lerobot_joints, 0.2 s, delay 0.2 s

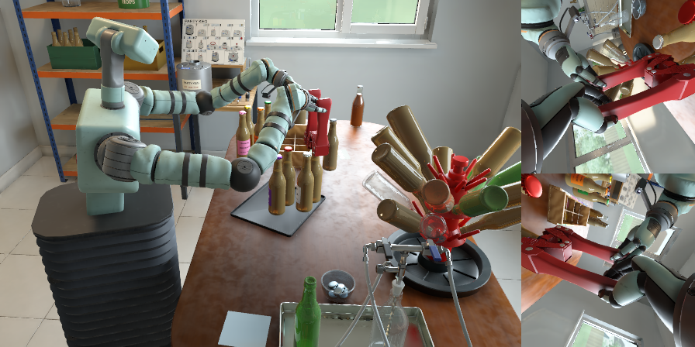R joints 81 35 -35 80 71 -58 -38, 704 -31 387, 88 0 -48, 5 99 9, 10, tips 11 32 102, 21 54 106, 6 56 106. L joints 75 34 -24 80 77 -64 -49, 705 71 387, 88 -4 -47, 0 100 -10, 11, tips 13 -33 102, 20 -56 105, 5 -57 106. Torso joints 215. Base. Camera 167 -1273 899, 22 84 -49, 97 -25 0
{"right_j1.pos": 81.3, "right_j2.pos": 34.5, "right_j3.pos": -35.2, "right_j4.pos": 79.6, "right_j5.pos": 70.8, "right_j6.pos": -57.9, "right_j7.pos": -38.0, "right_grip.pos": 13, "right_thumb_x.pos": 11.5, "right_thumb_y.pos": 32.0, "right_thumb_z.pos": 102.3, "right_index_x.pos": 20.7, "right_index_y.pos": 54.4, "right_index_z.pos": 105.6, "right_middle_x.pos": 6.3, "right_middle_y.pos": 55.7, "right_middle_z.pos": 105.7, "left_j1.pos": 75.3, "left_j2.pos": 33.9, "left_j3.pos": -23.7, "left_j4.pos": 80.5, "left_j5.pos": 76.7, "left_j6.pos": -63.6, "left_j7.pos": -49.2, "left_grip.pos": 13, "left_thumb_x.pos": 12.6, "left_thumb_y.pos": -33.1, "left_thumb_z.pos": 102.0, "left_index_x.pos": 20.3, "left_index_y.pos": -55.6, "left_index_z.pos": 105.4, "left_middle_x.pos": 5.2, "left_middle_y.pos": -56.9, "left_middle_z.pos": 105.6, "t1.pos": 214.9, "forward.pos": 0.0, "left.pos": 0.0, "turn_left.pos": 0.0}

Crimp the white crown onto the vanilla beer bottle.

{"right_j1.pos": 82.9, "right_j2.pos": 34.7, "right_j3.pos": -35.1, "right_j4.pos": 79.2, "right_j5.pos": 72.2, "right_j6.pos": -59.3, "right_j7.pos": -37.9, "right_grip.pos": 0, "right_thumb_x.pos": 16.4, "right_thumb_y.pos": 56.1, "right_thumb_z.pos": 90.3, "right_index_x.pos": 17.7, "right_index_y.pos": 39.4, "right_index_z.pos": 100.6, "right_middle_x.pos": 4.3, "right_middle_y.pos": 41.8, "right_middle_z.pos": 99.7, "left_j1.pos": 77.1, "left_j2.pos": 34.3, "left_j3.pos": -23.7, "left_j4.pos": 80.1, "left_j5.pos": 78.4, "left_j6.pos": -65.3, "left_j7.pos": -48.7, "left_grip.pos": 0, "left_thumb_x.pos": 16.5, "left_thumb_y.pos": -56.2, "left_thumb_z.pos": 90.0, "left_index_x.pos": 18.2, "left_index_y.pos": -41.7, "left_index_z.pos": 100.4, "left_middle_x.pos": 4.6, "left_middle_y.pos": -42.6, "left_middle_z.pos": 99.0, "t1.pos": 214.8, "forward.pos": 0.1, "left.pos": 0.2, "turn_left.pos": 0.0}
